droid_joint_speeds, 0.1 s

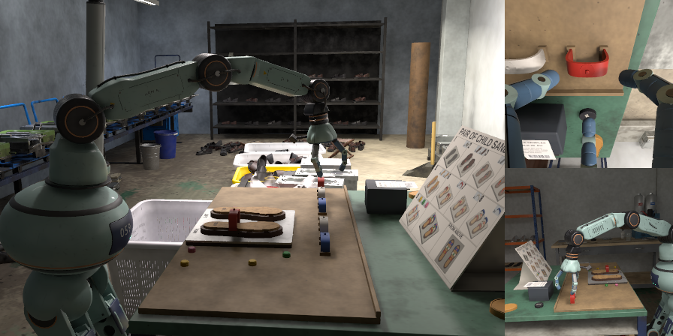R joints -32 63 40 -9 64 -26, 629 366 953, 17 0 -99, 48 87 9, 75, tips 0 -45 146, 40 23 147, -40 23 147. Torso joints 309. Base. Camera 593 -1249 1299, -12 97 -21, 99 12 -1

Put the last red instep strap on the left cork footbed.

[0.00, 0.01, -0.02, 0.00, 0.01, 0.00, 0.47, 0.000, 0.000, 0.000, 0.000, 0.000, 0.000, 0.000, 0.000, 0.000, 0.000, 0.000, 0.000, 0.00]
